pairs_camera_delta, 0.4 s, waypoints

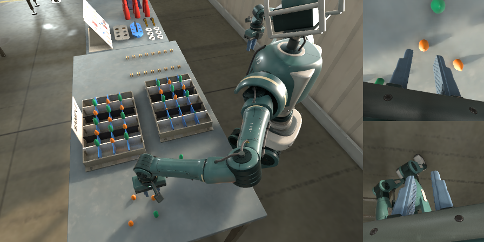R 411 -435 1319, 0 65 76, 82 -44 37, 24. L -113 275 857, 0 64 77, -96 22 -18, 32. Base. Camera 898, 0 -65 -76

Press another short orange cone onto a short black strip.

R: position x=-1 y=+0 z=+0 rotation rx=-0.5 ry=+0.0 rz=+0.0 | L: position x=+0 y=+4 z=+5 rotation rx=-0.4 ry=-0.1 rz=+0.5 | base forward=+0 left=+0 turn_left=+0.0
